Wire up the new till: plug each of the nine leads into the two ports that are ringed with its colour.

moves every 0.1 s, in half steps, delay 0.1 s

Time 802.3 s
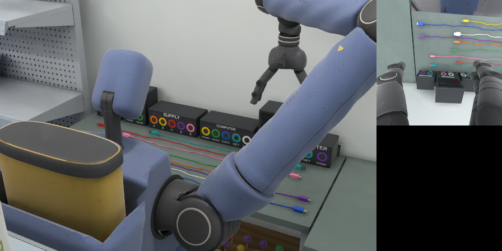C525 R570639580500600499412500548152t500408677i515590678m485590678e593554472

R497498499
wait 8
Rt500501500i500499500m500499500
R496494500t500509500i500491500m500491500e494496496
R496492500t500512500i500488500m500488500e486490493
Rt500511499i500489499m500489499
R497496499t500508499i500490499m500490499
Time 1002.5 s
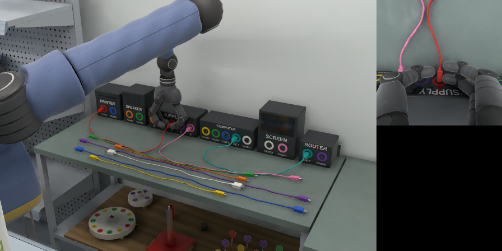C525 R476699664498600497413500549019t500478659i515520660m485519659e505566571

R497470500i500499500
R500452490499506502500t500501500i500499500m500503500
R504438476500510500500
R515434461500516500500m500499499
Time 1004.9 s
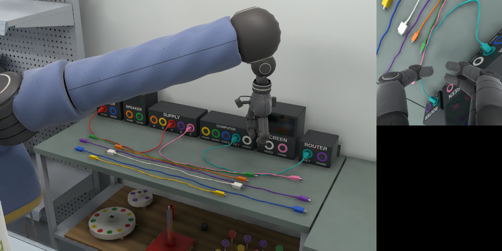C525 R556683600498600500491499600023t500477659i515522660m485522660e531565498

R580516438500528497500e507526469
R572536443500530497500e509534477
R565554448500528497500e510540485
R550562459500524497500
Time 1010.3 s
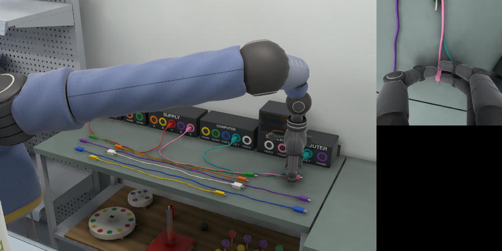C525 R580705581500600500526500597003t500485659i515508661m485512660e535579489

R497464500
R497464500
R497472500
hold
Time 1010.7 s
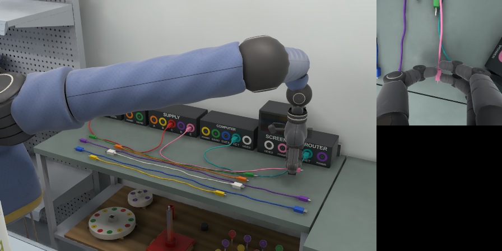C525 R580698581500600500526500597003t500485659i515508661m485512660e534577487

R497494498
hold
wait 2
R493486507500484500500
R489476516500468500500e497482522
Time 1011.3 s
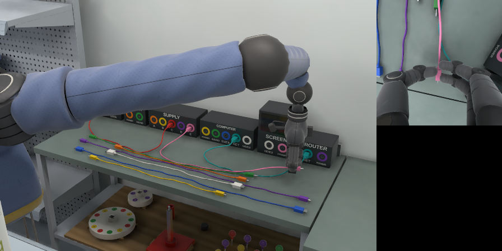C525 R580698581500600500526500597003t500485659i515508661m485512660e534576487

R486472520500462500500
R486474520500464500500
R487482515499464502500
R488484514499464502500
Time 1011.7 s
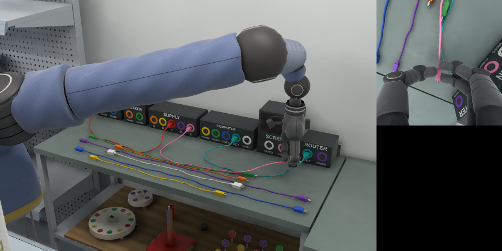C525 R578693584500600500501500600003t500485659i515508661m485512660e533572490

R488488514500462500500
R485490514500462500500
R484492513500462500500e497490522
R486494512499464502500e497490522
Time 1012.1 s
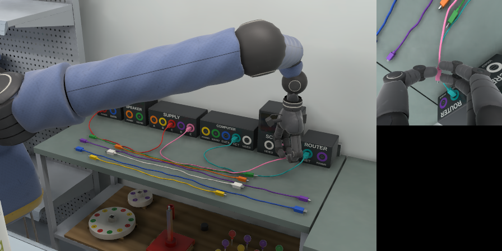C525 R576691587499600499474500596003t500485659i515508661m485512660e533569493

R486496512499464502500
R486496512500464500500e501508516
R486498512500464500500e504520512
R486498512500462500500
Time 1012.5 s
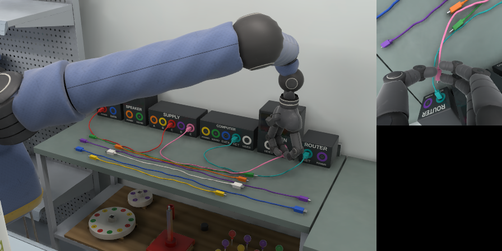C525 R574691590498600499449500586003t500485659i515508661m485512660e532567496

R487500515499462502500
R486500517499464502500
R486504520500464500500
R487508525500464500500
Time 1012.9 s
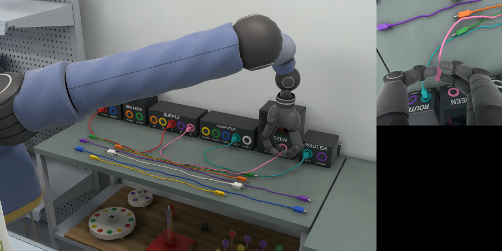C525 R571692593497600498427500569003t500485659i515508661m485512660e532568500

R489518534500464500500
R491522538498468499500
R493514524498480499500e500520534
R494502508e502516511
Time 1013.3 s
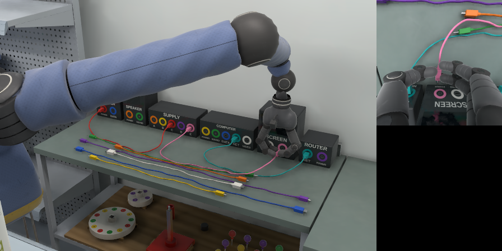C525 R570696600498600497412500548003t500485659i515508661m485512660e531569508

R497496498
hold
hold
hold
